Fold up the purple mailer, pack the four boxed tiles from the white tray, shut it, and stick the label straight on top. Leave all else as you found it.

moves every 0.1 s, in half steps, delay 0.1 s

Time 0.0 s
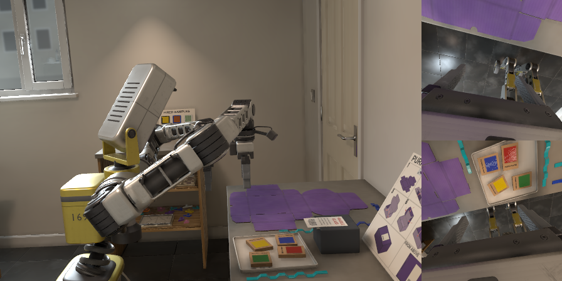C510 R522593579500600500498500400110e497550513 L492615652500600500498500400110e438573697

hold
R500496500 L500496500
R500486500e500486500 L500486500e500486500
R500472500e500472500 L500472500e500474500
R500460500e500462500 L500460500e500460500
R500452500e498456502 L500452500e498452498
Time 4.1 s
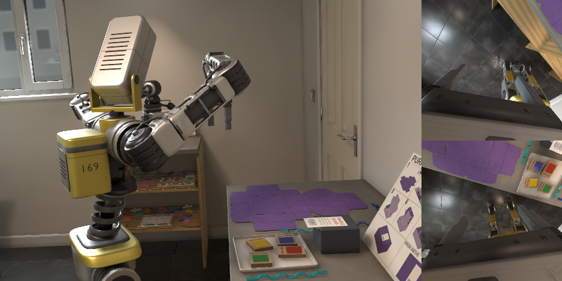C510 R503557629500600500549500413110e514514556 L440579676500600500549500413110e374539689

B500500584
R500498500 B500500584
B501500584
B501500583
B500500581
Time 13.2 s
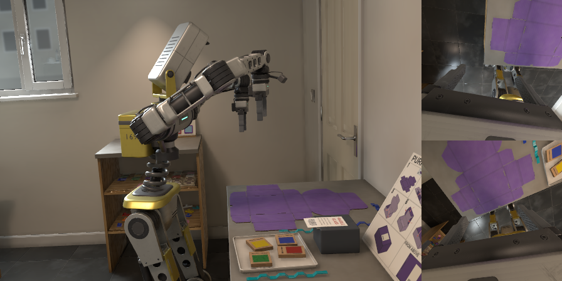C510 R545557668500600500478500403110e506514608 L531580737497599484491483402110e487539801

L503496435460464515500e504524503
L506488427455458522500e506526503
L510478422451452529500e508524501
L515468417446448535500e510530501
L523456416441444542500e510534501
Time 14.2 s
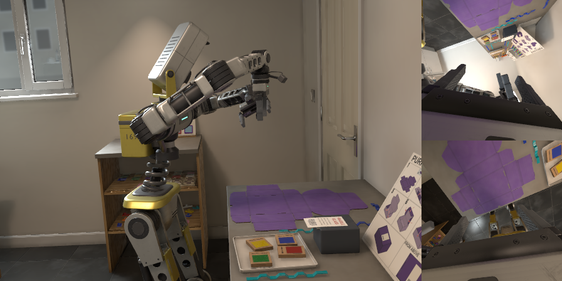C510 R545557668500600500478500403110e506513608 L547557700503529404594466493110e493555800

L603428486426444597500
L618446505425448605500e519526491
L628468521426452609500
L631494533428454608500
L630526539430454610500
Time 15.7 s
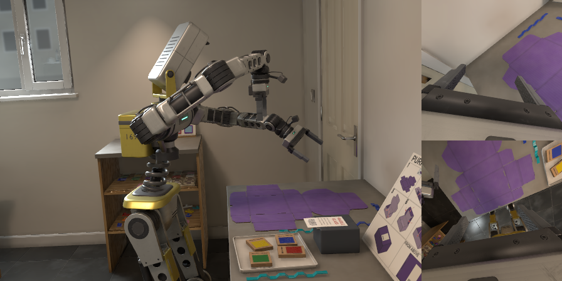C510 R545557668500600500478500403110e506513608 L604606716572562468436539434110e514570787

L459576481483446571500e549494455
L467552478490450560500e548490453
L474530473492454549500e546486452
L482512472495458539500e542482452
L488500473498462531500e536482455
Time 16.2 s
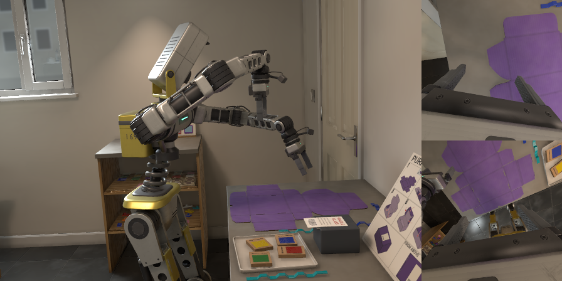C510 R545557668500600500478500403110e506514608 L595622710537591484465497406110e527568775

L493494475501466524500e533478457
L495490476502470518500e527478462
L496488482502476514500e520484469
L498490486501482510500e515486476
L499492490501486506500e512486482
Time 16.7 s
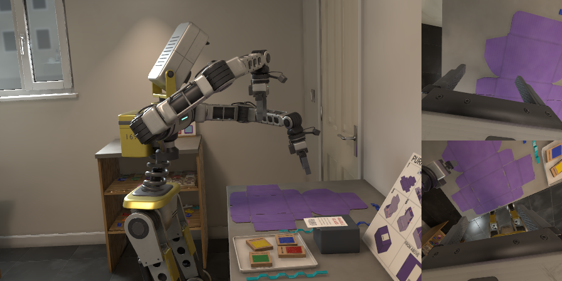C510 R545557668500600500478500403110e506513608 L593619704522597493495494400110e536562763

L499494494501492504500
hold
L500498498500500500500
L500500500
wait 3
R499504506502502500500
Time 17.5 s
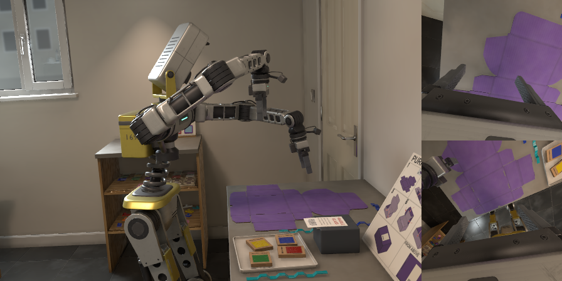C510 R545557668500600500478500403110e506514608 L593618703521598494499495400110e536561762

R498508514506506501500
R497510523510510503500
R496514531517514504500
R493518539521518505500e505508495
R490520546523524509500e505508495
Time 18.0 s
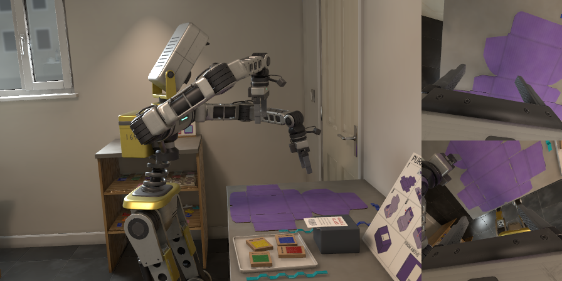C510 R544560675498599512467511406110e508516608 L593618703521598494498495400110e536561762

R487520554526528513500e507512495
R486520562530532516500e509518495
R483518569535538520500e509520493
R481512573538542525500e509520493
R480508577539546533500e509522493
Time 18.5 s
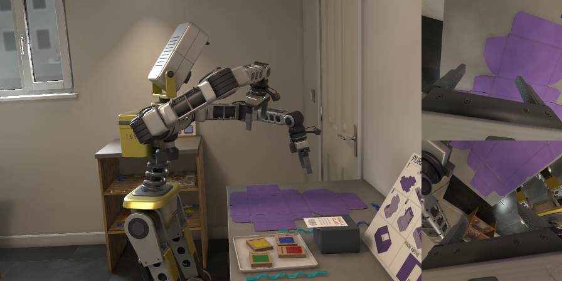C510 R541565690491592538440526424110e509519607 L593619703521598494499495400110e536561762

R480502579539552539500
R480496579541556547500
R484488577542558555500
R489482572541560563500e509530493
R497478565540562571500e507526491
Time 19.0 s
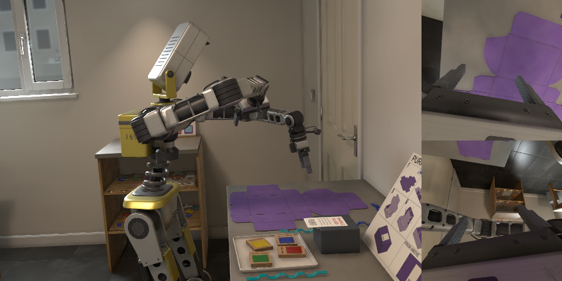C510 R536564711486565574404510473110e512527605 L593618703521598494498495400110e536561762

R505476556541562579500
R516476546542564585500
R527480535540564591500
R535486524539562596500
R542496513539560600500
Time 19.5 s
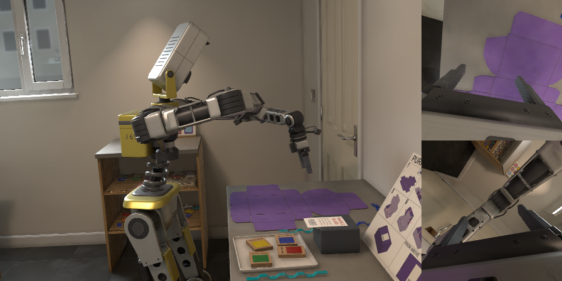C510 R540558724505523597432429520110e515537603 L593618703521598494498495400110e536561762

R548508500540560602500
R552522485540562602500e505542493
R553536473539562600500e503538496
R550550463541560595500e501534492
R544564454541562593500e501534496
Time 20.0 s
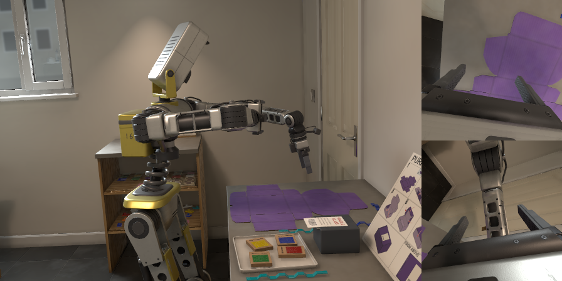C510 R552564721541511590518402503110e516546601 L593618703521598494498495400110e536560762

R535574447538562590500e501536496
R522582441535562584500e500538498
R514590436533562578500e499532494
R503590431530562571500e498532500
R491586429527562563500e497526496
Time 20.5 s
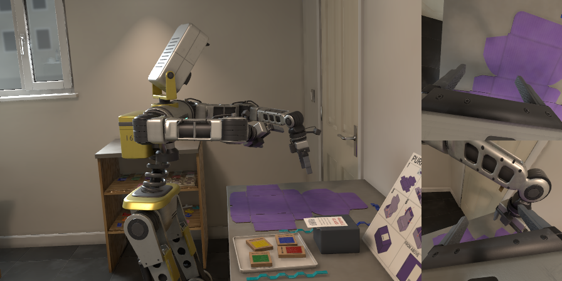C510 R559588703573534559568454442110e516558599 L593619703521598494498494400110e536561762

R478582428523562555500e497524496
R472582429519560550500e496532503
R469572432514556543500e496528501
R463564434511552537500e496524501
R462556439508548531500e498516498
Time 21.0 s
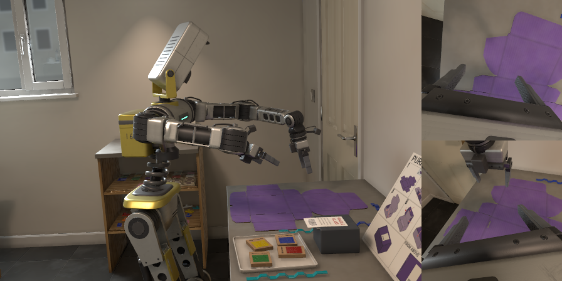C510 R552607686576558529542490410110e515564599 L593618703521598494498495400110e536561762

R462546444505542526500e497514496
R465536450505538520500e496518499
R468528458502532516500e496516501
R471522465500526512500e498510502
R476518473499520508500e499510504
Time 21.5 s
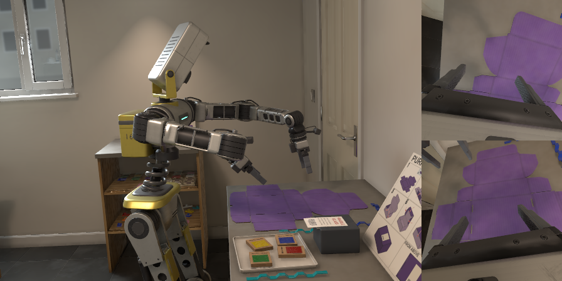C510 R542618672569572504506500400110e514569598 L593618703521598494498495400110e536561762

R483512482501514506500e498508502
R492506489501508504500e500500498
R497502494e500498500
Re500500500
hold
hold
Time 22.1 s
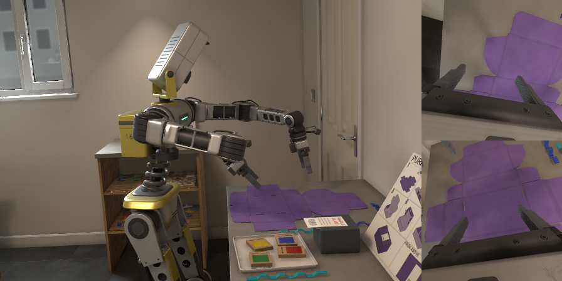C510 R540619669567574500499500400110e514570598 L593619703521598494498495400110e536561762

R514548512 L521532491502506512500
R527592521500502500500 L538562483503512522500
R526594513e493544523 L538580483503516524500
R515570504e494528513 L529574488501516522500
R506552501 L515556492500514516500
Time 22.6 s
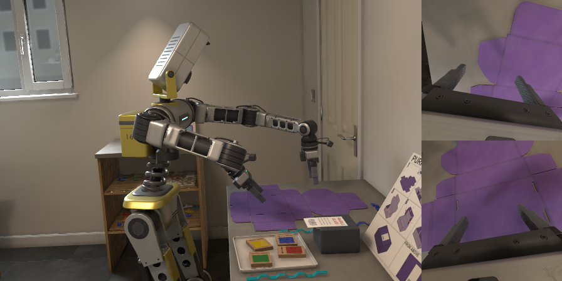C510 R544635671567574499498500400110e513577602 L600631700506600495490495401110e540565750

R504540501 L507536495501510510500
R504526499 L504518499
hold
hold
hold
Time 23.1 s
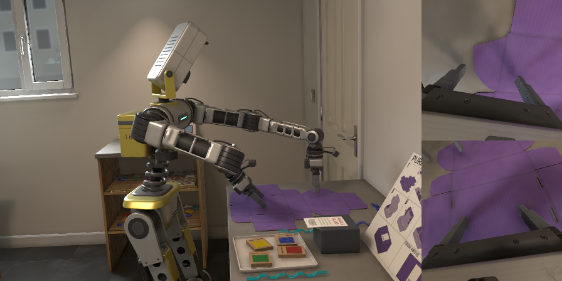C510 R545639671568573499498500400110e512580603 L601638699499600495485495401110e542570739

hold
hold
hold
L506504501
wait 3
R502530498 L504510497
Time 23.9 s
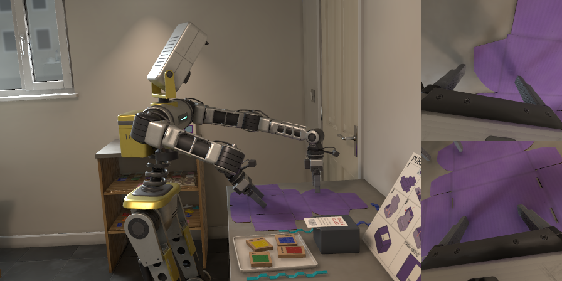C510 R545639671569573499498500400110e512580603 L602638699500600495485495401110e542570739

R499534496 L505516493
L505518493
L505516493
R499536496 L505510491
L504504487
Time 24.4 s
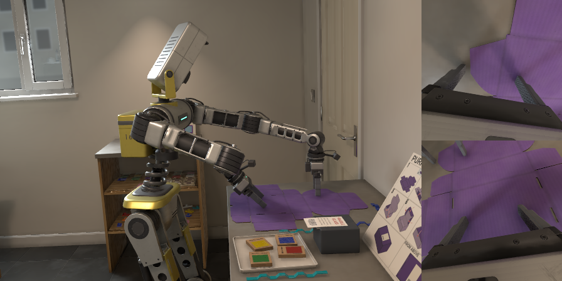C510 R545639671570572498498500400110e512580603 L602641698499600495485495401110e542571736

L504504483
L504504483
L505500489
L503496492
L505494491497502492500
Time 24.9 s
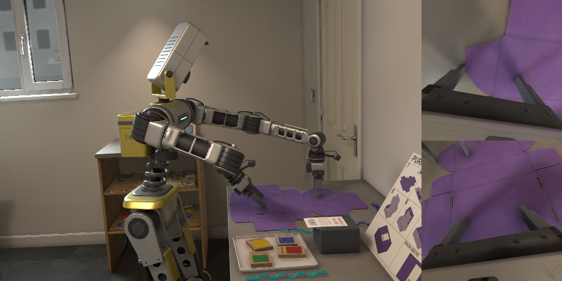C510 R545639671570572498498500400110e512580603 L602641696499600496486496401110e542571734

L503494492496502484500
R499536496 L503496494495500480500
L503496494493500479500
L503496494491500477500
L503496494489500477500
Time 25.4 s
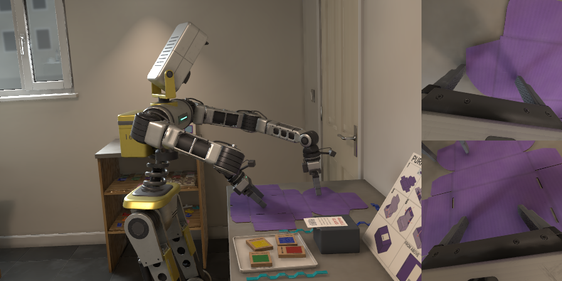C510 R545639672570572498498500400109e512580603 L602639695518598492485495401110e540571746

L503494494485498480500e488498546
L503492494481494480500
L506492501476490485500
L508490501470490490500
L510484501465488497500
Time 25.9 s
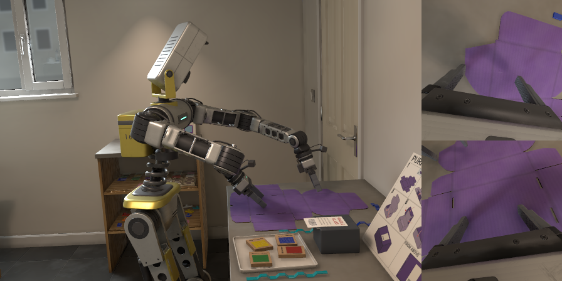C510 R545639672570572498498500400109e511580603 L603636694534591476489478403110e536572759

L508482501464486501500
L508482503464488503500
L508482503462490503500
L504482503458496502500
L501478504454500502500
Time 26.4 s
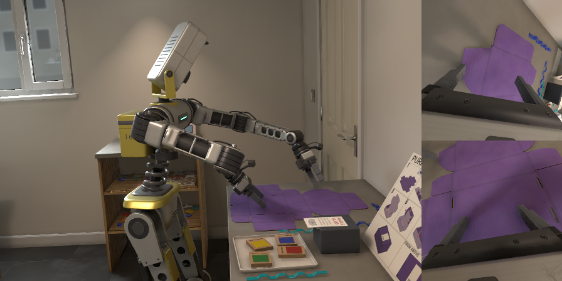C510 R545639672570572498498500400109e511580603 L604630695537580452499449414110e531574766

L503478506452502504500
L505478505452502504500
L504480501452506506500
L504480497453510508500
L503480492453516510500
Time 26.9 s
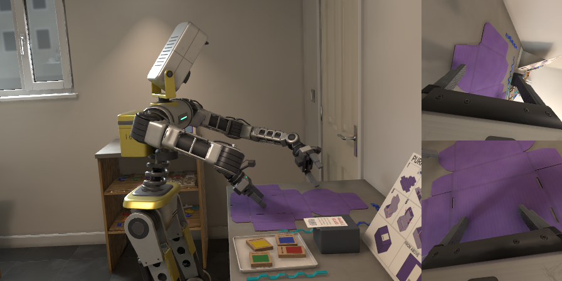C510 R545639672570572498498500400109e511580603 L604624696532553421499417444110e524582772

L503482492455518510500
L503490494473514506500e512514470
L501498496490506501500
hold
L502504500
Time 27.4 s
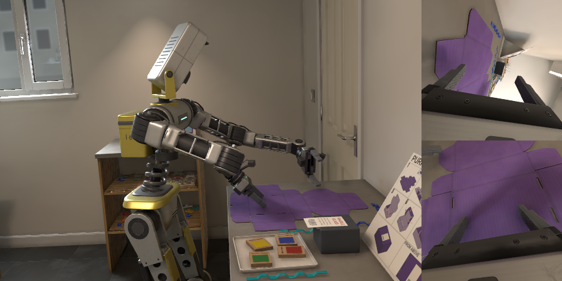C510 R545639672570572498498500400109e512581603 L604620695521532407499405467110e525589765

hold
hold
hold
L504506499
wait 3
L503508496525506503500
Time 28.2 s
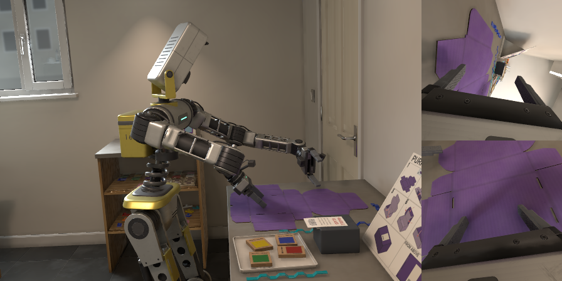C510 R545639672570572498498500400109e512581603 L604620695521532408499406467110e525589765

R497536494 L503512494547510504500
L503512496557512505500
L500520500559512506500
L502520500559514504500
L502522502557514505500
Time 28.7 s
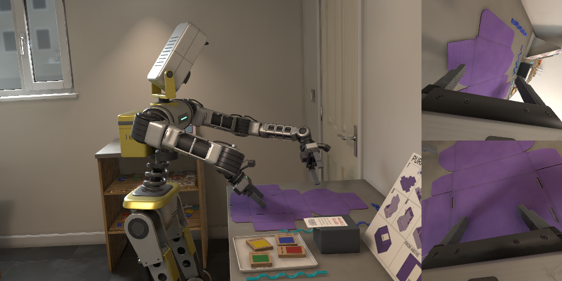C510 R545639672570572498498500400109e512581603 L603623694511569429497429430110e532578763

L501524504557512505500
L499526506557512505500e533458443
L499528510559514504500
L500530512557514505500
L500546516547510504500
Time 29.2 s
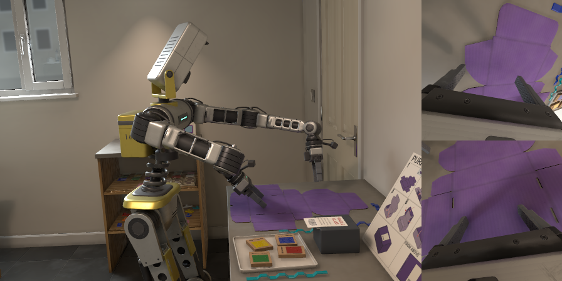C510 R545639672570572498498500400109e511581603 L603629696502597474488475404110e540567749

L500558518534508501500
L501550510518504502500
L502530500
L503520496
L503518494
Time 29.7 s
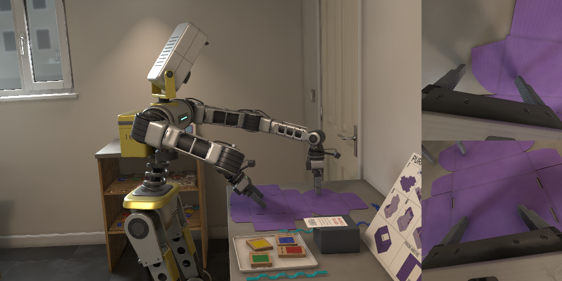C510 R545639672570572498498500400109e511581603 L602639698499600495484495401110e542569736

L502512488
L502506486
L502506482
L502506482
L502502486
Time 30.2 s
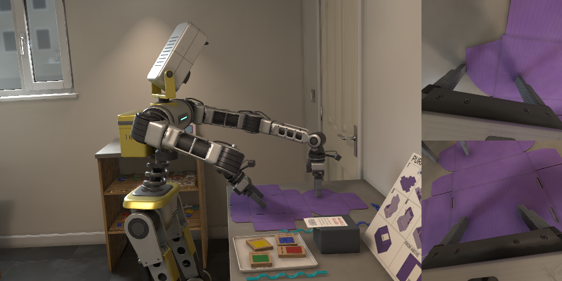C510 R545639672570572498498500400109e511581603 L602641696500600496484496401110e542570733

L502496488
L503494490495502493500
L503494490494500485500
L501496490493500481500
L501496490493500479500
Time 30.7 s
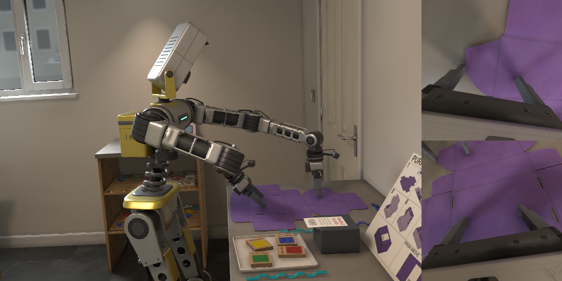C510 R545639671570572498498500400109e511581603 L603639695509599495485496401110e542569740

L501496490491500479500e494488547
L501496490489500479500e492490545
L503494490485498480500
L503494490479494481500
L505488489472492484500
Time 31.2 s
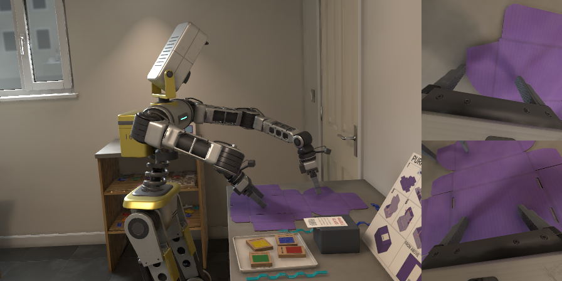C510 R545639671570572498498500400109e511581603 L603638695527595488486491401110e540568750

L505484491466490488500
L507482491463488497500
L507480491462488501500
L505478493460490503500
L505478493458492504500
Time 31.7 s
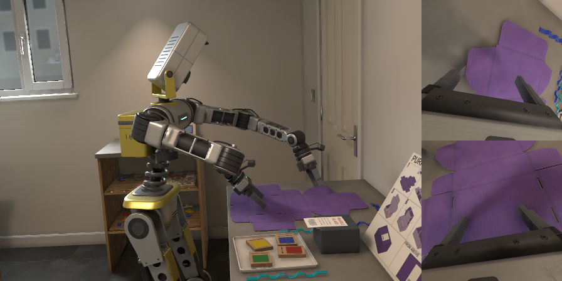C510 R545639671570572498498500400109e511581603 L604633695536585461496460408110e533571764

L501478494456496502500
L499474494452498502500
L499472496448502505500
L504472497448504505500
L506476497448506507500
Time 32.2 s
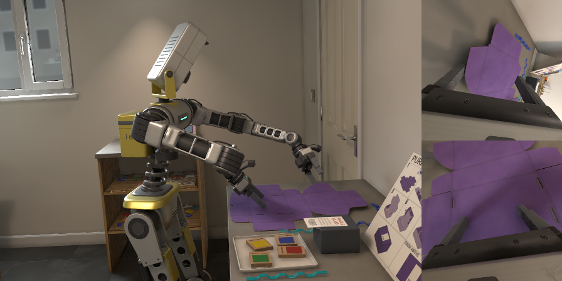C510 R545639671570572498497500400109e511581603 L604627695534566433499429430110e527576771

L505476495451510509500
L503476492451514511500
L503478490455518510500
L503486492471512506500
L503494496488504502500
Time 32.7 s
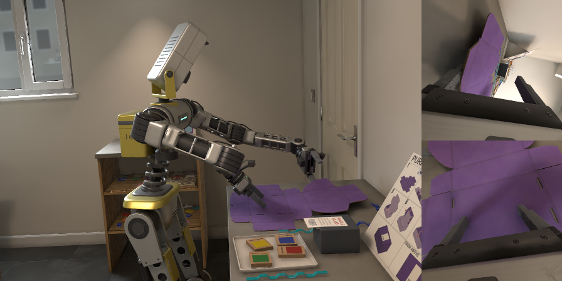C510 R545639671570572498497500400109e511581603 L604621694521533408500406466110e525588765

hold
hold
L487486496486506502500
L471470494472514504500
L455458496467520506500
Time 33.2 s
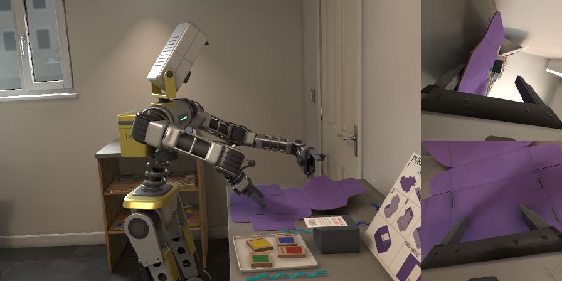C510 R545639671570572498497500400109e511581603 L601617694516524404499403476110e524590765

L447450499467522506500e482522502
L446444501472522504500e479522507
L443442497478520505500e478520513
L435444497488516504500e464514531
L425450500
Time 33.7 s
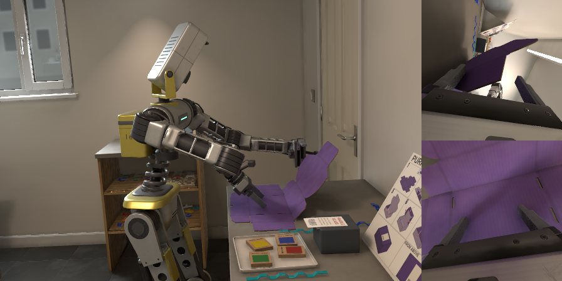C510 R545639671570572498497500400109e511581603 L588603694500503400500400497110e520594767

L415462501498504502500
L411476502e433504555
L412492504e432506547
L414506503
L420520503e435506531
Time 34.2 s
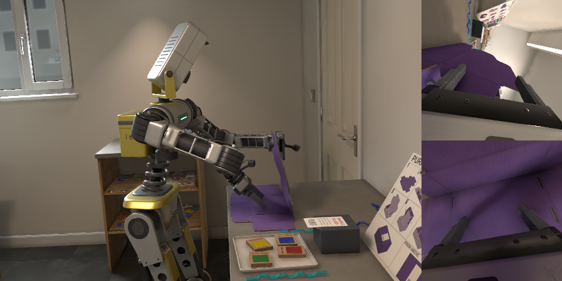C510 R545639671570572498497500400109e511581603 L562597695498503400500400497110e500594784

L428528502e440510520
L441534500
L456532500
L476520501
L490510499
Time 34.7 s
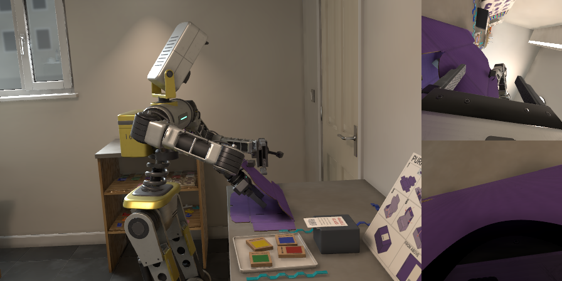C510 R545639671570572498497500400109e511580603 L548603695498502400499400498110e488596788

hold
hold
L532484500
L567464501
L594464510
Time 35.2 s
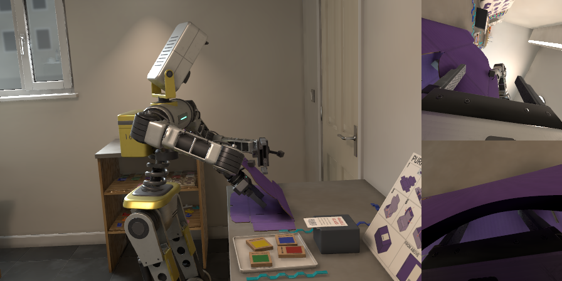C510 R545639671570572498497500400109e511580603 L554599695497502400500400498110e493596786

L599478519
L599494529
R497530496499494510500 L594508540500500500500
R499506496490476519500 L582518554
R499478494481456527500e514432466 L561522565502500498500
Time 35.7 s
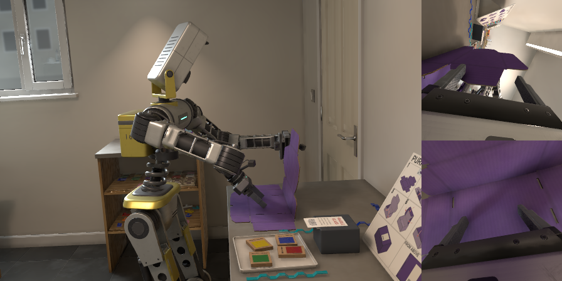C510 R545639671566575501503498400110e512578602 L578598705496502400500400498110e510596775

R488462487477446527500 L508520563512510480500
R478458483477444525500 L458518552521522459500e494472529
R469472480479446525500 L433524529524526450500e477474539
R469482480479446523500 L426534506526528450500
R467488480477446523500 L427536483526528450500
